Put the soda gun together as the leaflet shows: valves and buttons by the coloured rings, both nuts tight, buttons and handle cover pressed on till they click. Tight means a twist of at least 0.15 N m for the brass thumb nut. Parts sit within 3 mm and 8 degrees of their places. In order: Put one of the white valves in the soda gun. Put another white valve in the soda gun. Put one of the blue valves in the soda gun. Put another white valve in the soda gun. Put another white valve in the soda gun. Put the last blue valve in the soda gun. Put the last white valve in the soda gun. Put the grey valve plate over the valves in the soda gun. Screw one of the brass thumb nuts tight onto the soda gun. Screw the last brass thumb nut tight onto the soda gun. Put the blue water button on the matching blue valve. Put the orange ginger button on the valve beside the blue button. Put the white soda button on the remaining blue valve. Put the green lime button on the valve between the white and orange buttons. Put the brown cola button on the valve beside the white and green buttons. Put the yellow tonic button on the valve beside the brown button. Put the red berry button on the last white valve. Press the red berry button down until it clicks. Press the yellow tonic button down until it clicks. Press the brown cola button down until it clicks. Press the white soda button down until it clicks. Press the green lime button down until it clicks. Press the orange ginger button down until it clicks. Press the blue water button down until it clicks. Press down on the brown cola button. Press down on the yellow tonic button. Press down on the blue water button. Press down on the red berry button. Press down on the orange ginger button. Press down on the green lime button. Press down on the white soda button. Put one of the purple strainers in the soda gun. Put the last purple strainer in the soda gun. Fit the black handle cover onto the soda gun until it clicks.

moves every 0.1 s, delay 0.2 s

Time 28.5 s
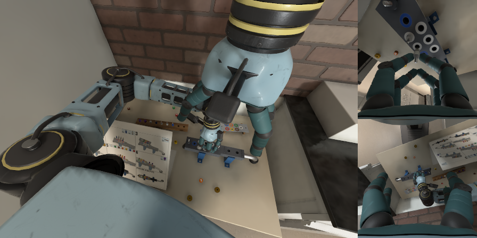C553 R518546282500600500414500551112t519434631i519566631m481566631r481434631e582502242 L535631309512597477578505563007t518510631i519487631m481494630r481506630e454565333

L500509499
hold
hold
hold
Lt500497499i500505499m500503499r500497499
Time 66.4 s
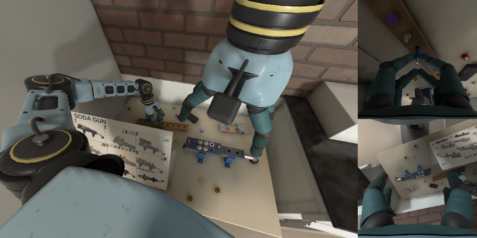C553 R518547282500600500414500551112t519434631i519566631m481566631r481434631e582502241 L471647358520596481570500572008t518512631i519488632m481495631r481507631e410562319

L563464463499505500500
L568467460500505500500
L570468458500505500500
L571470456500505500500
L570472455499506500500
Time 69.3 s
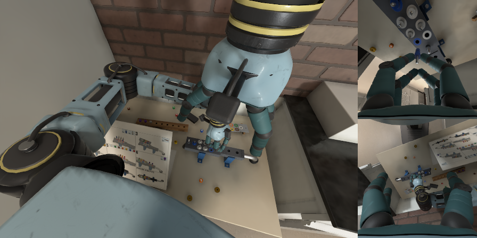C553 R518546282500600500414500551112t519434631i519566631m481566631r481434631e582501242 L541623307517596478578500562008t518512631i519488631m481495631r481508631e457561333

L500524499
L500522499
L499518498
L499514499
hold
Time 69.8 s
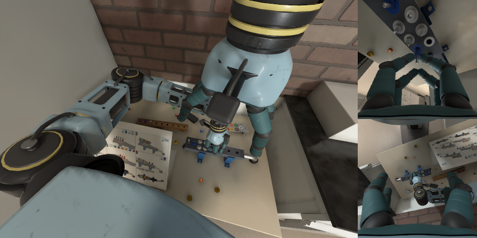C553 R518546282500600500414500551112t519434631i519566631m481566631r481434631e582501242 L541633307512597479578504562008t518512631i519488631m481495631r481508631e460565332

hold
L500501499
hold
hold
Lt500498499i500504499m500503499r500498499
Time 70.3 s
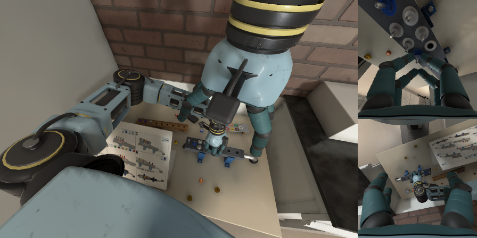C553 R518546282500600500414500551112t519434631i519566631m481566631r481434631e582501242 L541636307512597479578503562008t518512631i519488631m481495631r481508631e461567332

Lt500501500i500501500m500499500r500499500
Lt500503500i500498500m500498500r500502500
Lt500505500i500496500m500496500r500504500
Lt500507500i500493499m500489500r500508500
Lt500507500i500493499r500508500
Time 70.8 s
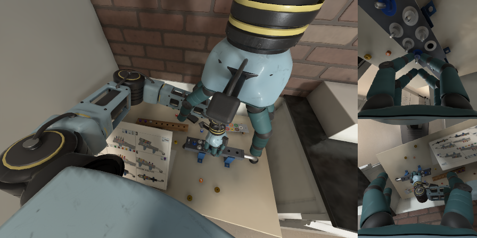C553 R518546282500600500414500551112t519434631i519566631m481566631r481434631e582501242 L541636307512597479578503562010t518513631i519487632m481494631r481508631e461567332

Lt501507500i500496499
Lt501505501i500501500
hold
hold
L500500499
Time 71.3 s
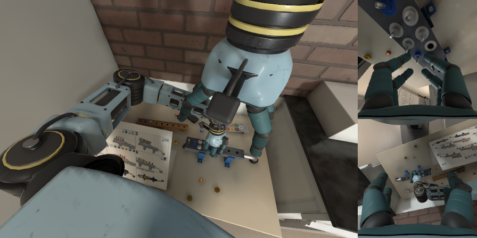C553 R518546282500600500414500551112t519434631i519566631m481566631r481434631e582501242 L541636307512597479578503562023t519520631i519481631m481483631r481517631e461567332

hold
L500495499t500501501
L500486499
L497475501500502500500t500499500
L492464504500505500500t500497500
L479463511500510500500t500496499
L462469520499516500500
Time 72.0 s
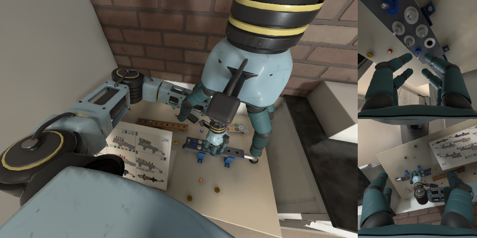C553 R518546282500600500414500551112t519434631i519566631m481566631r481434631e582501241 L541633307512597479578503562023t519521632i519482631m481483631r481517631e460565332

L447481529499522499500
L436492536499528499500
L430500539499532499500
L429506539499535499500e448496491
L430511539499537499500e456495490
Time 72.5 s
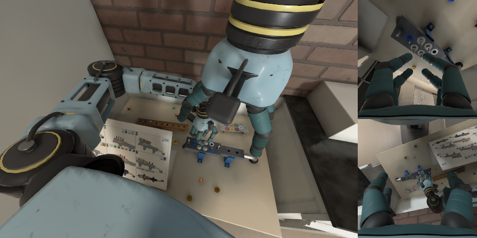C553 R518546282500600500414500551112t519434631i519566631m481566631r481434631e582501241 L524623317508597476592502540019t519517631i519482631m481483631r481517631e446560334

L431515539499539500500
L432518539499539500500
L432519539499539500500
L431520539499538500500
L431520540500538500500
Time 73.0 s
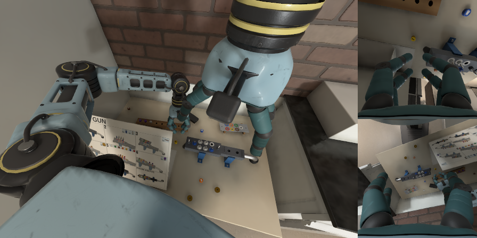C553 R518546282500600500414500551112t519434631i519566631m481566631r481434631e582501241 L500627331498596473600501497019t519517631i519482631m481483631r481517631e428559330

L431520541500536500500
L434519540500533501500
L439518537500528501500
L446516532500522501500
L455513527501517501500
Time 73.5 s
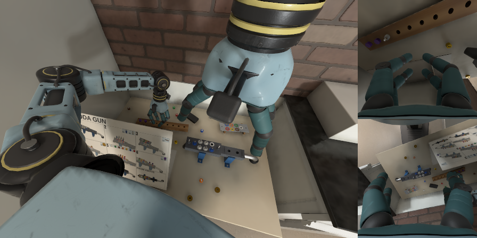C553 R518546282500600500414500551112t519434631i519566631m481566631r481434631e582501241 L472635349486596476585499447019t519517631i519482631m481483631r481517631e418559325

L464510521501512501500
L475507514501508501500
hold
L494501503
hold
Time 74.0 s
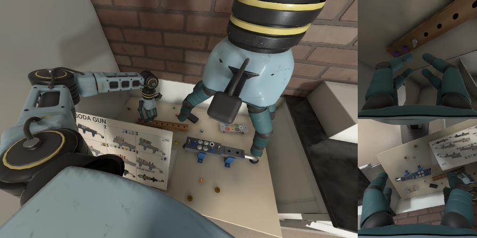C553 R518546282500600500414500551112t519434631i519566631m481566631r481434631e582501241 L457640358481596479573500432019t519517631i519482631m481483631r481517631e414560322

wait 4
L501499498
hold
hold
hold
L501508499
L501516499e507502504
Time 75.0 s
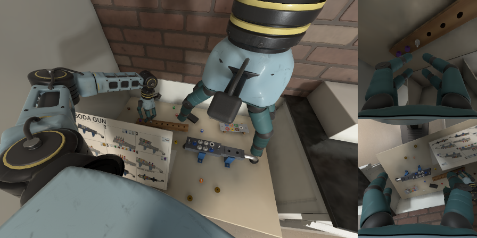C553 R518546282500600500414500551112t519434631i519566631m481566631r481434631e582501241 L456640359480596480572500431019t519517631i519482631m481483631r481517631e413560322

L501524499
L501525499
L501524499
L500520498
L500516498
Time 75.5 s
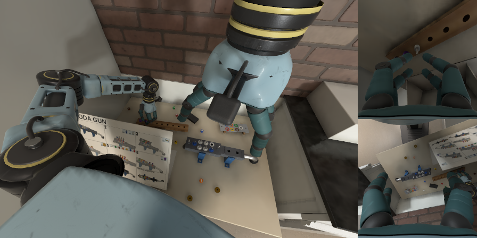C553 R518547282500600500414500551112t519434631i519566631m481566631r481434631e582502241 L456648360480596480572500431019t519517631i519482631m481483631r481517631e416561323

L500512498
L500507499
hold
hold
hold
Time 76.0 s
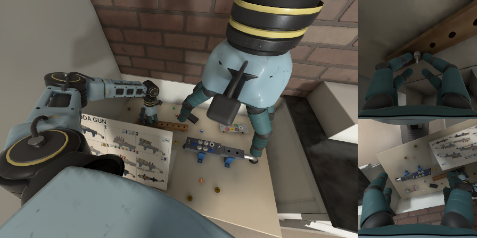C553 R518547282500600500414500551112t519434631i519566631m481566631r481434631e582502241 L456653360480596480572500431019t519517631i519482631m481483631r481517631e418564324

Lt500496500i500505500m500505500r500496500
hold
Lt500496500m500505500r500496500
Lt500496500i500505500m500505500r500496500
Lt500496500i500505500m500505500r500496500
Lt499500500i500503500m500505500r500496500
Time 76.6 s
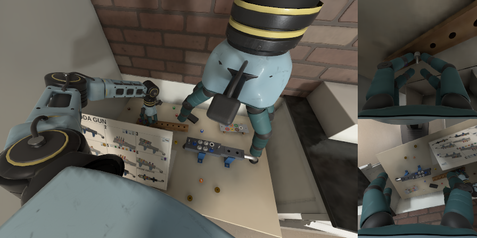C553 R518547282500600500414500551112t519434631i519566631m481566631r481434631e582502242 L456653360480596480572501431012t519513631i519486631m481487631r481514631e418564324

Lt500501500i500501499m500505500r500496500
Lm500505500r500496500
Lr500496500
Lr500496500
Lt500498499i500504499m500504498r500497499
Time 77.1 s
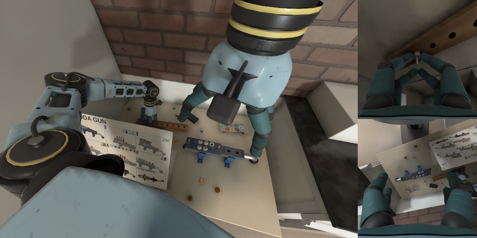C553 R518547282500600500414500551112t519434631i519566631m481566631r481434631e582502242 L456653360480596480572501431011t519513631i519486631m481494631r481508631e418564324

Lt500495498i500509497m500509495r500493496
Lr500493496
hold
Li500507498m500507497
Lm500508497
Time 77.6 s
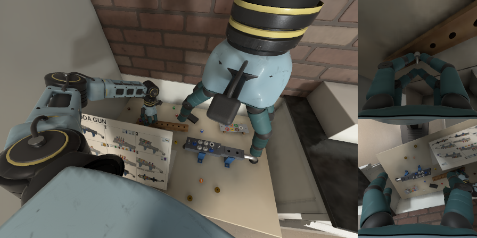C553 R518547282500600500414500551112t519434631i519566631m481566631r481434631e582502241 L456653360480596480572500431008t519512630i519487631m481496631r481507631e418564324

Li500507497
hold
Li500506498m500506497r500494498
L500498498t500498500i500504499m500504498r500496499
L500493498
L500485498500501499500
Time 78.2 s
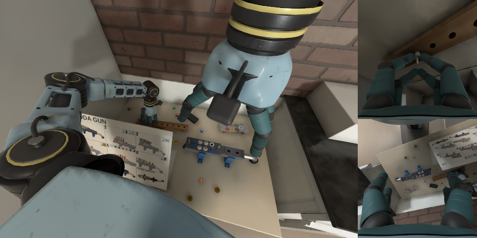C553 R518547282500600500414500551112t519434631i519566631m481566631r481434631e582502241 L456653360480596480572500431008t519512630i519488630m481496631r481508631e418564324

L502474498500503499500t500497499
L506465496500506500500
L516460491500511500500
L528459485500517500500
L539463479500523500500
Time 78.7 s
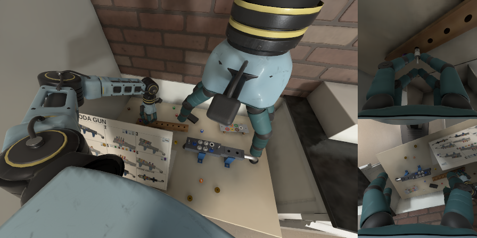C553 R518547282500600500414500551112t519434631i519566631m481566631r481434631e582502241 L456647359481596481570500429009t519512631i519487631m481495631r481508631e416562323

L547468476500528501500t500496498i500506498m500506497r500494497
L550473474500532501500i500507498m500507497r500493497
L551475474500534501500t500495498i500508497m500508496e527495515
L550477474500535500500r500492497e529493515
L550478474499536500500t500496499i500507497m500507497r500493497
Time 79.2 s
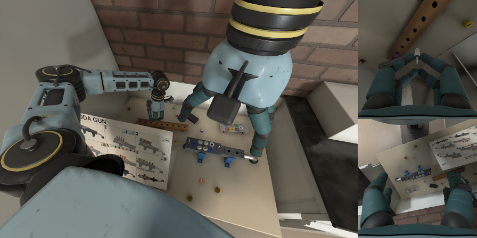C553 R518547282500600500414500551112t519434631i519566631m481566631r481434631e582502241 L470634352476596488546500411008t519512630i519487631m481495631r481508631e419559325

L550478475499537500500r500494497
L550479476499537500500t500497499i500505498m500506498r500495498
L550479476500537500500t500496499i500506498m500507497r500494498
L551480476500537500500t500495498r500493497
L553483475500537500500i500508497m500508496r500492496
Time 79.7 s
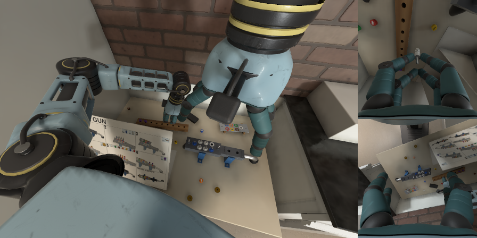C553 R518546282500600500414500551112t519434631i519566631m481566631r481434631e582501241 L489625343472596500499500400008t519512631i519488631m481495631r481508631e431556331

L555487474500537500500
L556491473500536500500r500492497
L558496472500535499500
L557502471500532499500
L556507472500529499500
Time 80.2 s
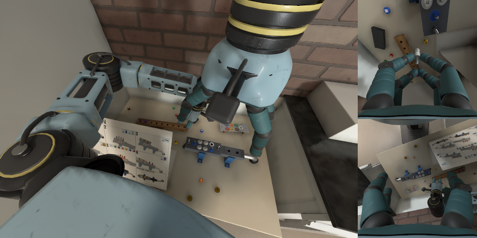C553 R518546282500600500414500551112t519434631i519566631m481566631r481434631e582501241 L510619334475596514451500413008t519512630i519487631m481496631r481508631e448555334

L550510474500525500500
L544510477500520499500
L536509481500515499500
L527507485500510499500
L516505490
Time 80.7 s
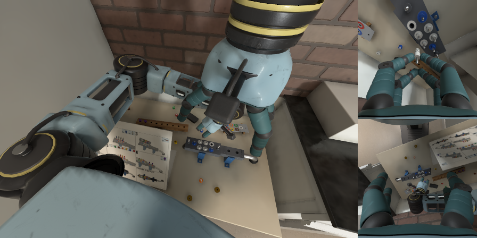C553 R518546282500600500414500551112t519434631i519566631m481566631r481434631e582501242 L531621325482596522422500438008t519512630i519487631m481496631r481508631e468556332

L508502495t500497499i500506498m500505498r500495498
Lt500498499i500505498
hold
hold
hold
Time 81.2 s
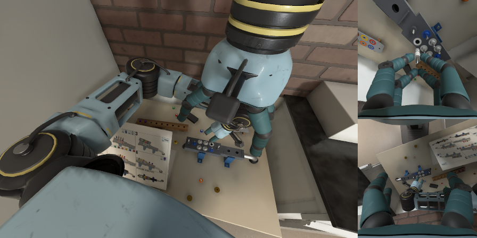C553 R518546282500600500414500551112t519434631i519566631m481566631r481434631e582501242 L538623321485596523417500445008t519512631i519487631m481495631r481508631e474557330

hold
L499500499
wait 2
L498509499
L498518500
L498525500
L499527500
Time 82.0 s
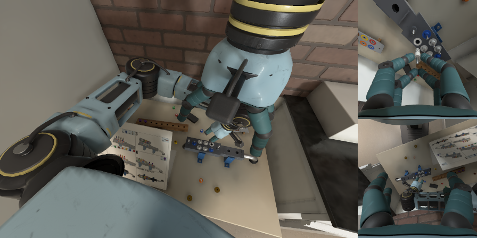C553 R518546282500600500414500551112t519434631i519566631m481566631r481434631e582501242 L538623321485596523417500445009t519512630i519488631m481495631r481508631e474557330

L500525499
L499522498
L500517498
L499512498
L499507499
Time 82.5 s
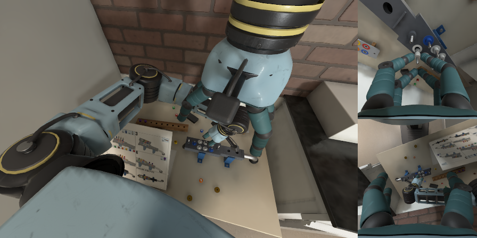C553 R518546282500600500414500551112t519434631i519566631m481566631r481434631e582501241 L537633321485596523417500444009t519512630i519488631m481495631r481508631e475562329

hold
hold
hold
Lt500498500i500502499m500503499r500498499
Lt500501500i500501500m500499500r500499500
Lt500502500i500498500m500498500r500502500
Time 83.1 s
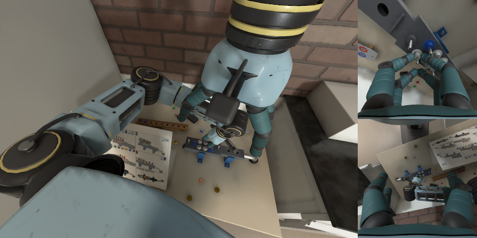C553 R518546282500600500414500551112t519434631i519566631m481566631r481434631e582501242 L537636321485596523417500445009t519512630i519488631m481495631r481508631e475563329

Lt500505500i500496500m500496500r500504500
Lt500506500i500494500m500489500r500509500
Lt500507501i500493501
Lt500507501i500493501
L500500499i500494501
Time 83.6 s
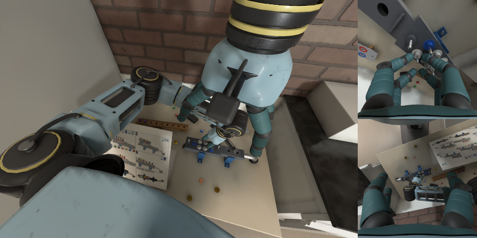C553 R518546282500600500414500551112t519434631i519566631m481566631r481434631e582501242 L537636321485596523417500445015t519516630i519485630m481491631r481512631e475563329

Lt500505501
L500500499t500499501i500500501
Lt500495499i500509498m500508497r500492497
Lt500491497i500515495m500514494r500486494
L499495499t500495498i500510497m500509497r500491497
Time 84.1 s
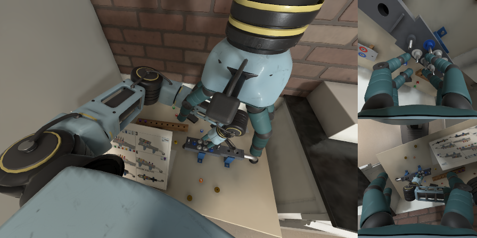C553 R518546282500600500414500551112t519434631i519566631m481566631r481434631e582501242 L537636321485596523417500445026t519521631i519479631m481483632r481517631e475563329

L500486499t500501501i500497501m500494502r500506502
L499477499500497500500
L498471499500490500500
L497469499500480500500
L496469499500468500500m500498500
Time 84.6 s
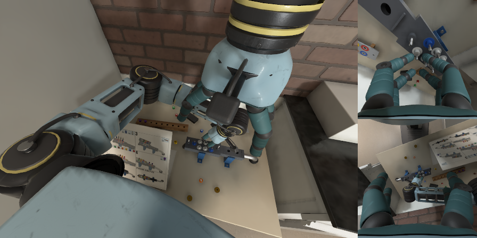C553 R518546282500600500414500551112t519434631i519566631m481566631r481434631e582501241 L537633321485596523417500444016t519517631i519485630m481487630r481513630e475562329

L496470500500458500500
L495471499500451500500
L496471498500447500500
L496472497500444500500e499489501
L497474497500443500500e500485501
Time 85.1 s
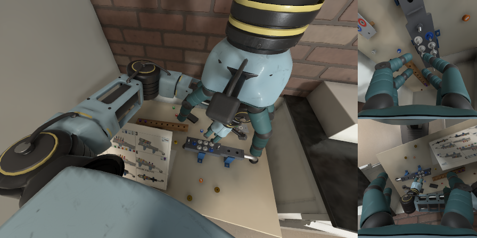C553 R518546282500600500414500551112t519434631i519566631m481566631r481434631e582501242 L536622321477596515446501416019t519518631i519483631m481483631r481517631e475558330

L498475497500442500500e498484502
L499476497499442500500
L500476497499442500500
L501476498499442500500
L502477498500442501500
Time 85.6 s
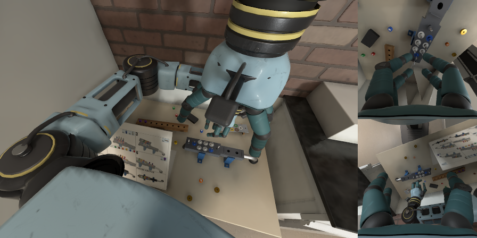C553 R518547282500600500414500551112t519434631i519566631m481566631r481434631e582502242 L535612320474596495520500402019t519518631i519482631m481483631r481517631e473554331

L503478499500442501500
L504478499500442501500
L505478500500442500500
L505478501500442500500
L505478502499442500500
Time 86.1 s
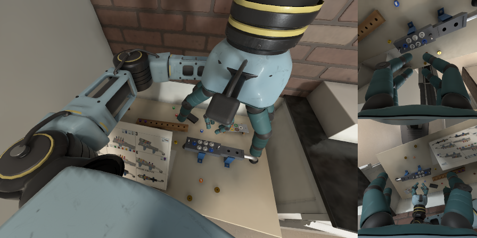C553 R518547282500600500414500551112t519434631i519566631m481566631r481434631e582501241 L536604319483596479578500438019t519518631i519482631m481483631r481517631e468552332

L505478503499442500500
L505478504499442500500
L505477505500442500500
L505476507500442500500
L505476508500442500500
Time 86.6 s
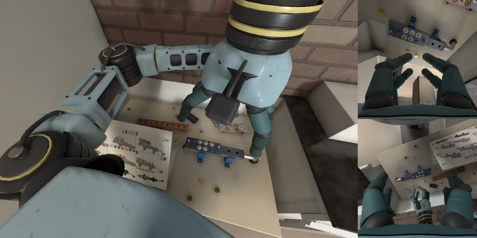C553 R518547282500600500414500551112t519434631i519566631m481566631r481434631e582501241 L539595320505596473598500518019t519518631i519482631m481483631r481517631e460549334

L504475509499442500500
L503474509499442500500
L502473509500444500500
L501473509500448500500
L500474509500454500500
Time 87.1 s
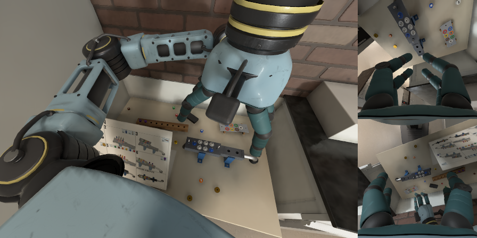C553 R518547282500600500414500551112t519434631i519566631m481566631r481434631e582502241 L541585324522596484557500582019t519518631i519482631m481483631r481517631e453544334

L499476508500460500500
L499479507500468500500
L499483505500475500500
L499487503500483500500
hold
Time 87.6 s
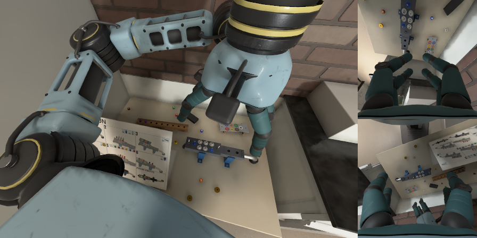C553 R518547282500600500414500551112t519434631i519566631m481566631r481434631e582502242 L541576328527596500499500600019t519518631i519482631m481483631r481517631e451537333

L500496500
hold
hold
hold
B500500503
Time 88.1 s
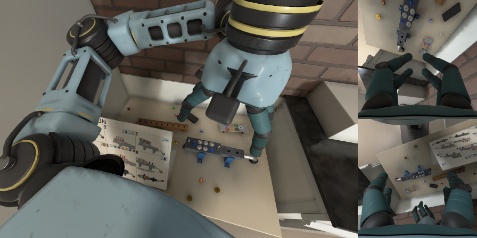C553 R518547282500600500414500551112t519434631i519566631m481566631r481434631e582502242 L541573330527596504484500599019t519518631i519482631m481483631r481517631e452535332

B499499512
B497497525
B496495538
B495493550
B494492561
B493491570
